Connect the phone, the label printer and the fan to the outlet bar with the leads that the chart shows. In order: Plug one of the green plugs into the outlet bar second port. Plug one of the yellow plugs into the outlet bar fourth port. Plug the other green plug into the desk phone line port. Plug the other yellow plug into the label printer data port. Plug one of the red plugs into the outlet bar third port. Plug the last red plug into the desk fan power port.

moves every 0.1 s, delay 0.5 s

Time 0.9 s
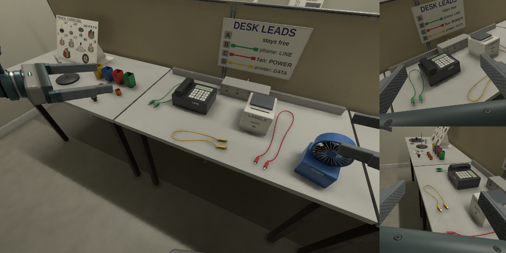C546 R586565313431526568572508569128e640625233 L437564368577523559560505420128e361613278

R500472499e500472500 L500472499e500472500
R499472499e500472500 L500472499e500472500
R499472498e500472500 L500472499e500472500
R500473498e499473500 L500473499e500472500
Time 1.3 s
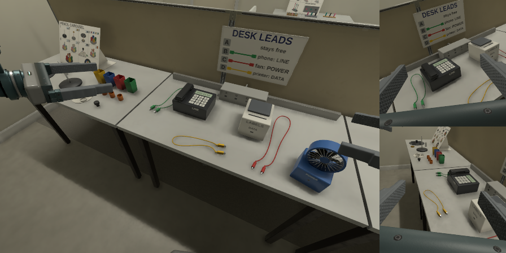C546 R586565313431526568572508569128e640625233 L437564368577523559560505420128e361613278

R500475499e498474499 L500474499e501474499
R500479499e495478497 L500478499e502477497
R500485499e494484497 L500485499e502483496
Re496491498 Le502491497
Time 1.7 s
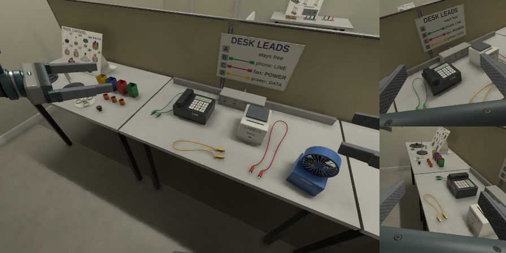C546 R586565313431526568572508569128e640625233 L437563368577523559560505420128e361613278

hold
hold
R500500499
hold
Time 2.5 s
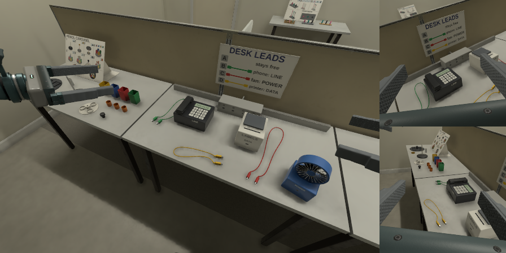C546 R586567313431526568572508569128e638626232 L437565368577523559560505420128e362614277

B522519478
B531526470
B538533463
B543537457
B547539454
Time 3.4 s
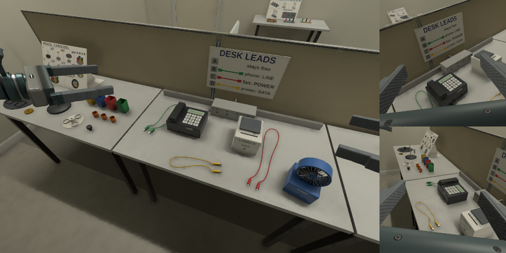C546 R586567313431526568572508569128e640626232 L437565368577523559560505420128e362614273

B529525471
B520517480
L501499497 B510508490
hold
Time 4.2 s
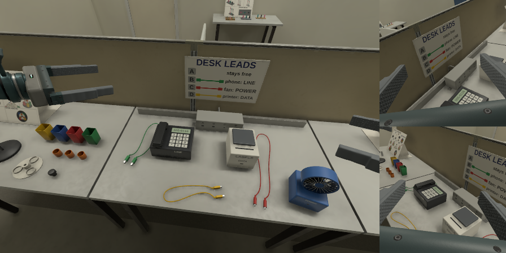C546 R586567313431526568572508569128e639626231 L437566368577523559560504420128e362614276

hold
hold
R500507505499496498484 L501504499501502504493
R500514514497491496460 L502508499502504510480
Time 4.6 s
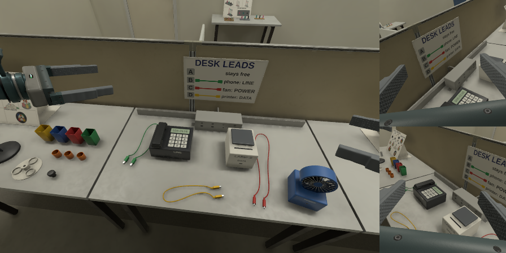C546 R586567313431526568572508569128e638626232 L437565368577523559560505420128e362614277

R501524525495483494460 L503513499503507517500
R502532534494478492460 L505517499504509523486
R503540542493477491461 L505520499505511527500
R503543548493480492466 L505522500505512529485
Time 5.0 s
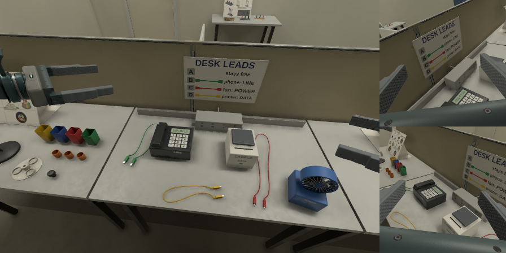C546 R586567313431526568571508570128e638626232 L437565368577523559560505420125e362614277

R504544553494489495500e498494539 L503523499505513530500
R505543557496500499500 L502523499505513531487
R506541561498512503500 L501523499505513531500
R507540562500521505500 L501523499505513531487
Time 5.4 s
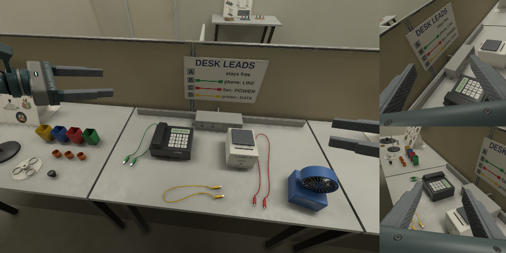C546 R586574322422534552558508581055e641623238 L438569368576535554551518416094e358608280

R507539559500521502500 L501523500506513531500
R507538554498516496500 L500524500506514531489
R507536547496508488500e496495526 L499525501506515530500
R507535540494500481500e504481536 L498527502506516529493
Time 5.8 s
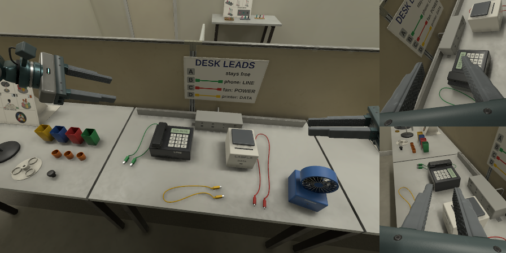C546 R588589342418540542550511586036e640621251 L439578368566560546526539412066e354593288

R507533534493494477500e508472543 L496529503507517528500
R508530529492491475500e508468545 L494532504507518527500
R508525523493491478500 L491537504507520525500
R506519517494493483500 L489541505507522524500
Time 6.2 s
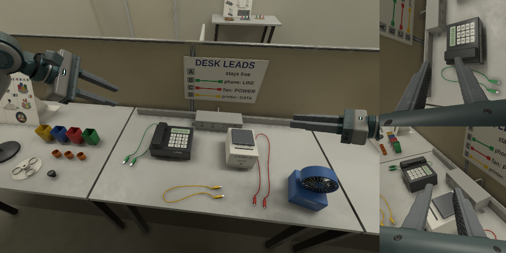C546 R590600358426540554563513576036e635626254 L440584369551575542501548413042e355588295

R504512509496496489500 L488544505507524523500
L487544506506525522500
L488544505505526520500
L490543504502527519500
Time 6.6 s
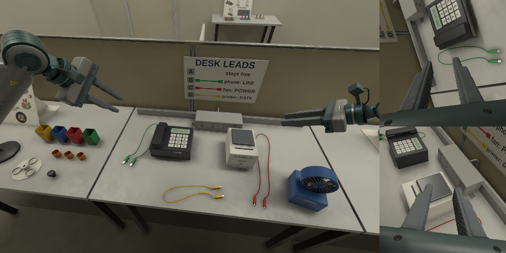C546 R592612370437563545559503580036e637616269 L438595370532586540465550421035e359585303

L493541503499529517500
L496538501495529515500
L499535500491529513500
L501532498489529512500
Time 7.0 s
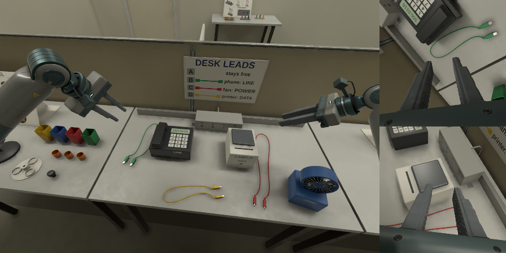C546 R593615373441570540556500583036e637613274 L435608372522589539437544436035e359587302

L503530497487529511500
L503527496485529511500
R500500499 L503526496484528510500e523497528
L503525496484528510500e521488529
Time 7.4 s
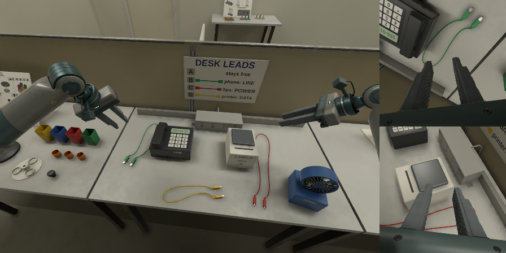C546 R593615373442571540557500582036e637613274 L433621374516594531413529459035e360588302

L502526496484528509500e520481530
L502528496484527509500e521479530
L500536496486523508500e520483526
L500542496489519507500e518493519
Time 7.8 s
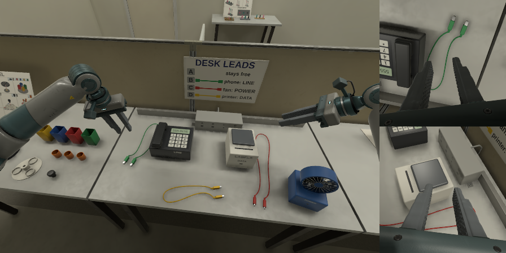C546 R593615373442571540557500582036e637613274 L433630373511599512402513487035e366590308

L499542495493512504500e513501511
L499536496e508508504
L498524497499502501500
hold
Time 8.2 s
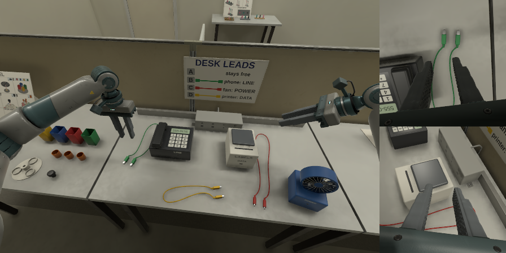C546 R593615373442571540557500582036e637613274 L434639372502600491401503516035e372585318

hold
L500502499
hold
hold
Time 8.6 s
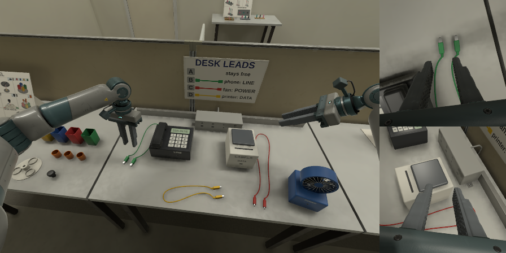C546 R593615373442571540557500582036e637613274 L434652371495598483404500529035e377584322

hold
hold
hold
R499501499 L500501499
hold
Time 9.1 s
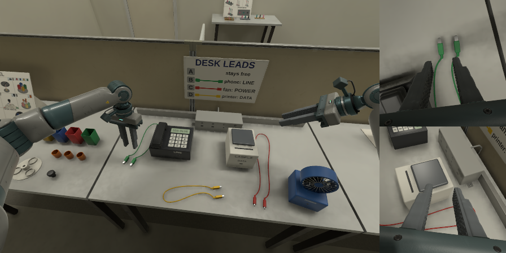C546 R593614373442571540557500582036e637613274 L434654371495598483404500530035e377585322

hold
L500508496500500500492
L499516493
L499527489
L498535487
L498538487
L499536489
L499531492
L499527495
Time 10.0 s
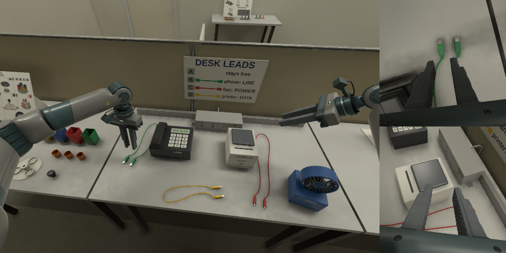C546 R593615373442571540557500582036e637613274 L434656370495598483404500530027e377586322

L499523497
L500519498
L500514498500501500500
hold
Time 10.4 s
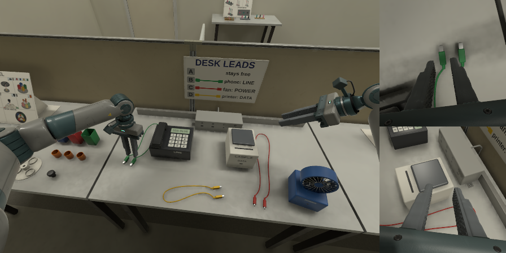C546 R593615373442571540557500582036e637613274 L434667366495598483404500529027e377591319

L500503499
hold
L500500499501500500473
hold
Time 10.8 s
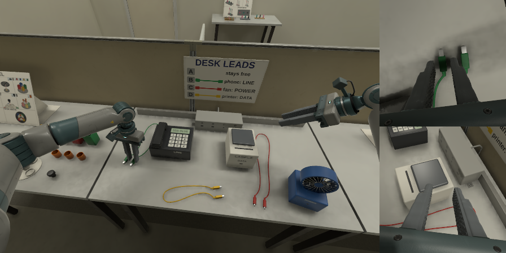C546 R593615373442571540557500582036e637613274 L433675365495598483404500529027e377594318

hold
hold
hold
hold
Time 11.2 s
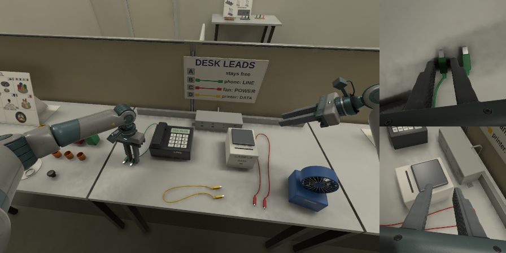C546 R593615373442571540557500582036e637613274 L433677365495598483405500530027e378595318

L500491499499499500500
L501481498499496500500
L505468493497490500500
L512461486495483500500
L521466477493475500500
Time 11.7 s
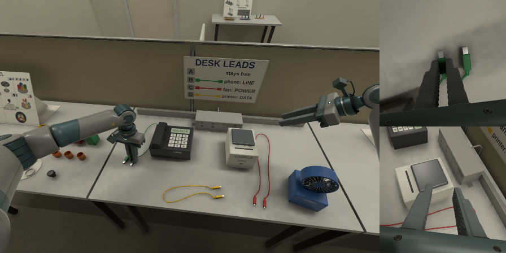C546 R593615373442571540557500582036e637613274 L433676365495599484405500530012e377595317

R499501498500499500500 L529477469491469500500
R494502497501497500500 L535486466490466499500
R486503495501493501500 L539490465490465498500
R474506491501488502500 L542490469491464496500
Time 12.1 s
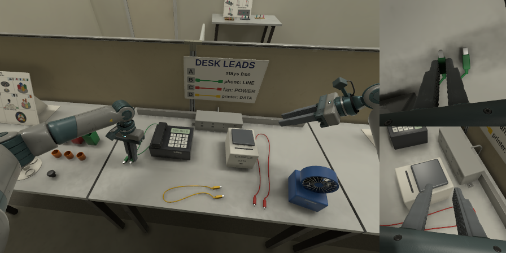C546 R593615373442571540557500582036e637613274 L434670364496598482403500524012e377593318

R465508489501484503500 L545490474491464495500
R457510486501480503500 L548489481492463493500
R454510485502479503500 L551489486493463492500
R453510484502478504500 L553488491494464491500
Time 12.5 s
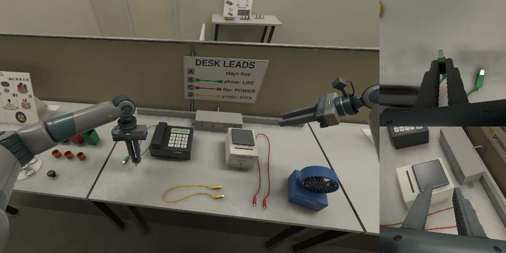C546 R592615372441570539555500584036e637613274 L443662355504596473400501491012e376592318

R452511483501477504500e477509519 L554487495495464490500
R453511484501477504500e474509521 L554487497495464489500
R453511484500477504500e475507522 L554487498496464489500
R453510484500477504500e482500521 L554487499496463489500
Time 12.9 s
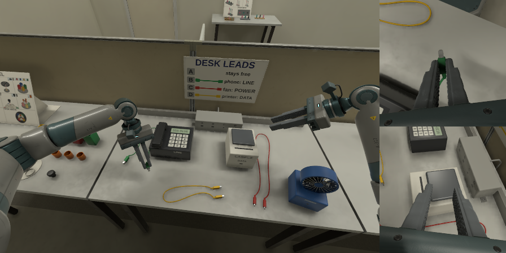C546 R581617369433568529539500592036e634614277 L458659347521593469412503452012e377596316

R454511483500477504500e484497521 L554486500496463489500
R454511483500477504500e484495521 L553486500496464489500
R454511483500477504500e485493522 L553485500496464489500
R455513482500478504500e481495523 L552485500496464489500
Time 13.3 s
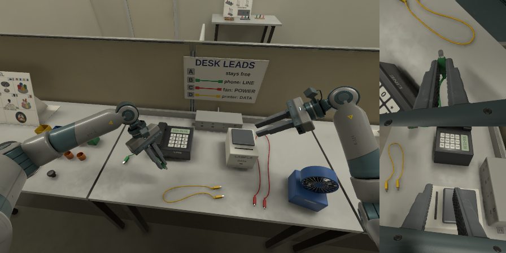C546 R566621364425565511515500599036e628618282 L476655345541588477439507421012e378600314

R456514482500479503500e482495521 L551485500496464489500
R459518482499483503500e484497517 L549486500496465489500
R464519483499487502500 L547487500497467490500
R470520485500491502500 L539489500497472491500
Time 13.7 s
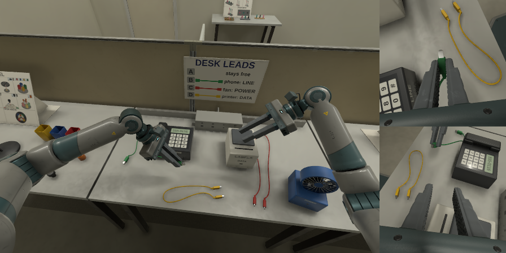C546 R550625359422562491489500599036e622618289 L493650346557582493476508403012e380607311

R477516487500493501500 L529491501498478493500
R485511491 L517494501499486495500
hold
R497503498
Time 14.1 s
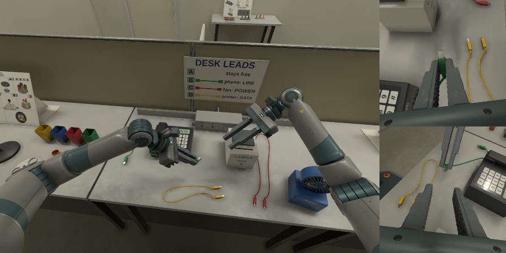C546 R536629354423559474467500595036e616616295 L509646346564575513516504401012e387616309

hold
hold
hold
R494504497500500500493
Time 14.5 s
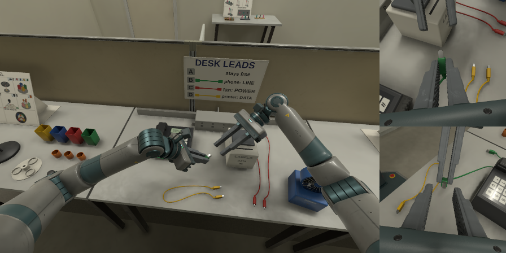C546 R529634350425558468460500592036e612618297 L518643346565571527539500408012e398626307

R489508496500500500486
R483512494
R481513493
R482513493
R486510494
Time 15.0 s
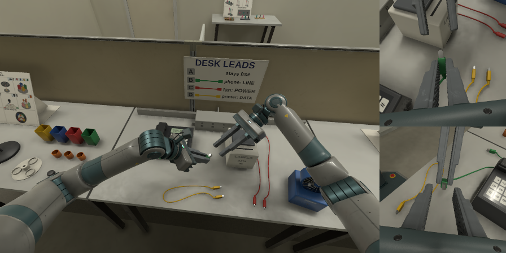C546 R529635350425558467460500592036e612618297 L518643347565571528540499408012e399627306

R491506496
hold
R499502498
R500501498500500500478
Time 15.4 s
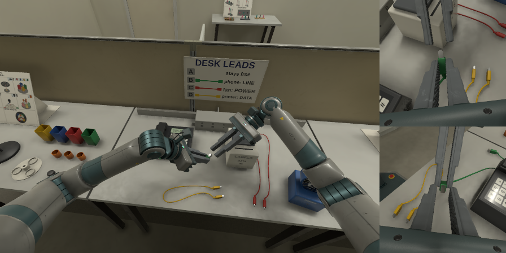C546 R525638349425558467460500592022e610620297 L518643346565571528540499408012e399627306

hold
hold
hold
hold
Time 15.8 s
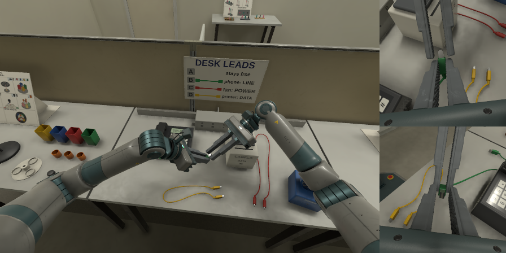C546 R521640348425558467460500592022e608622296 L518643347565571528540499408012e399627306

hold
L500501499500500500523
hold
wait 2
R500501500491507496500 L500501499501500499500
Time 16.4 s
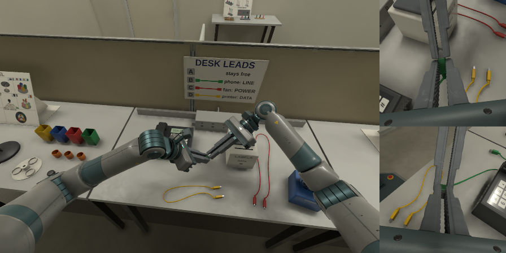C546 R521640348425558467460500592007e608622296 L518643346565571528540499408012e399627306

R500501500476519489500 L500501499502500496500
R500501499461530483500 L500501499503500493500
R500500499453536479500 L499501499504500491500
R500500499449539478500 L499501499505500490500
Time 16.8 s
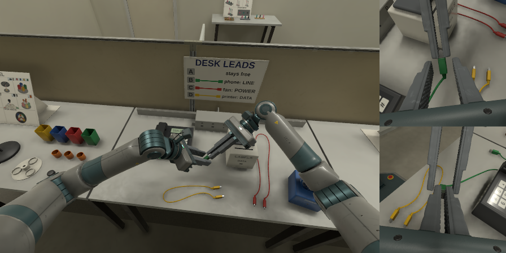C546 R521640348425558467460500592007e608622296 L518643346565571528540499408035e399627306

R500500499448540477500 L500501498505500489500
R500500499448540477500 L500501498505500489500
R500500499448540477500e504496502 L499501499505500490500
R500500499457534480500 L499500499504500492500
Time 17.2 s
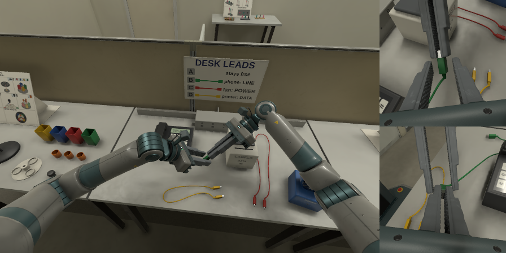C546 R521640348425558467482530594007e609621296 L518643347568567529540499408035e397628304

R500501499472522487500
L500501499501500497500
hold
L500501499500500499465
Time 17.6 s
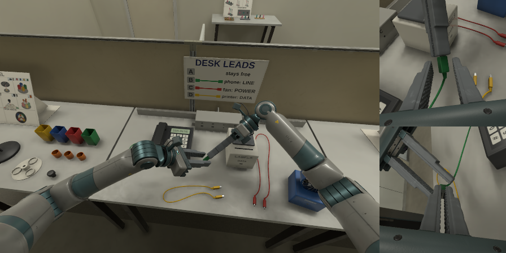C546 R521640348425557467537578552007e611619297 L518643346576556533539500408035e392631295

hold
hold
hold
R500500499500500500519
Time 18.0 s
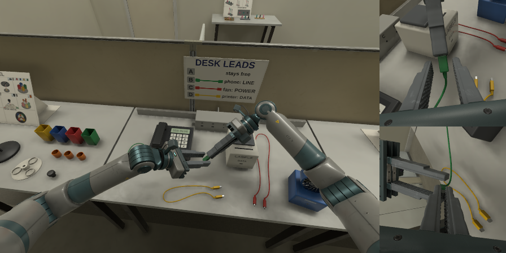C546 R521640348425558467552582524007e612618297 L518643346579552534539500408035e390632292

hold
hold
L500500499
R504498501
R511493504501500499500
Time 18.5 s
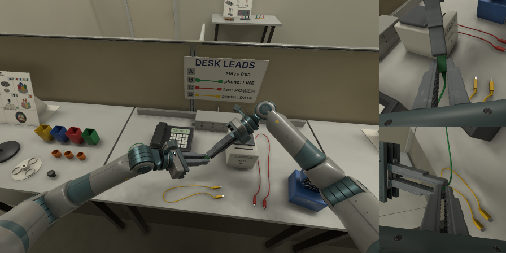C546 R521640348425558468553582523007e612618297 L518643346579551533539499408014e390632292

R523486509503500498500
R535479513506500496503
R545478516510500494504 L501498501500499501500
R550481517515500491500 L503494504498497504500
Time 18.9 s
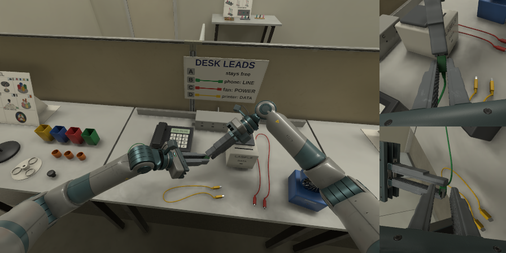C546 R521640348425558467553582523026e612618297 L518643346579551534539499408014e390632292

R551485516518500490500 L507488510495494507500
R551488516520500489500 L509482515493490510500
R551489515521499490503 L512477519491488513500
R550489515522498491500 L513473522489487515500
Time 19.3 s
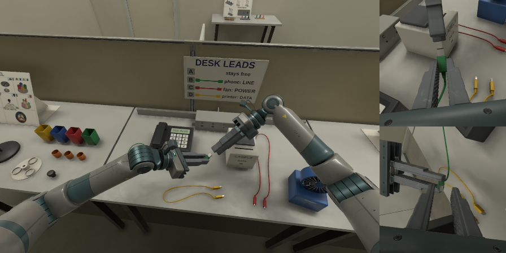C546 R529635351427561470555579526030e615615298 L518643346579551534539499408014e390632292

R548489515522498492500 L513471523488486516500
R547489515522497493500 L513470524488485516500
R546489515523497494500e524491477 L513472523489485516500
R545488514523496495500 L512474524489484516500e558456553
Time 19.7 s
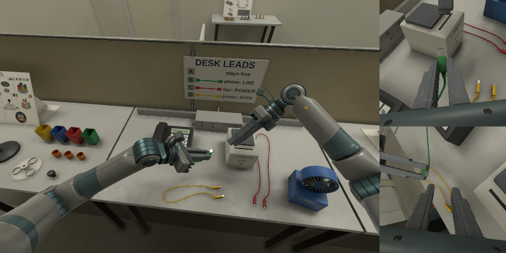C546 R545630357434573483563566540033e625607296 L520639350572559536546498411014e396632297

R544488514523496496500 L512480526489484515500e548448551
R544488514523495496500 L511486529490483514500e541445546
R543487514523494497500 L509495532491481512500e534448538
R542486514523494498500 L508505536492479510500e527452531
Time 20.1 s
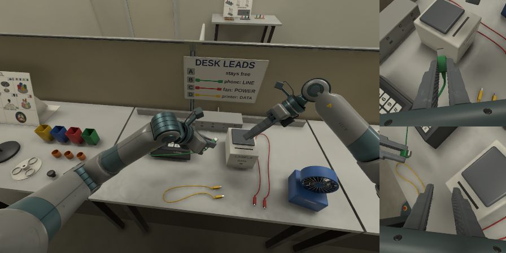C546 R561626362441581501567548556033e635601290 L525630358555575537560495420014e415627315

R540487513522493499500 L506518540493478508500e520459523
R538487512522493500500 L505531544496477505500e519476513
R533489511519494500500 L503542546498477502500e519494503
R526491508515495500500 L502550546499477501500
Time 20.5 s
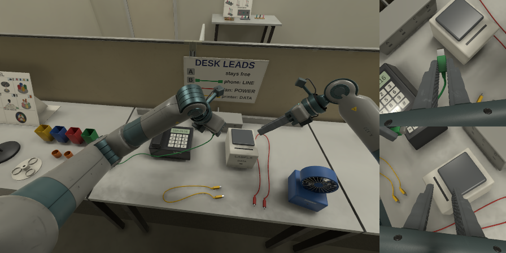C546 R575623367444581519566529570033e642599282 L529624367535587535574497432014e432612331

R517493505511497500500 L501553544500478500500
R509497502506498500500 L501554541501479500500
R504498501 L500553534502482500500
L500549525502486499500
